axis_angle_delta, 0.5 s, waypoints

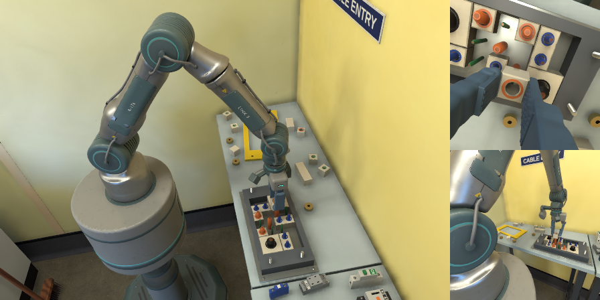R 430 -272 95, 0 1 -100, 32 95 1, 29. Base. Camera 40 -889 973, 27 69 -67, 89 -45 -11

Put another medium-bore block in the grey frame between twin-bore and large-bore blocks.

position: 0.1 0.0 -2.5; rotation: -0.55 -0.84 -0.04 0.4; gripper: 0.1
base: 0.0 0.0 0.0
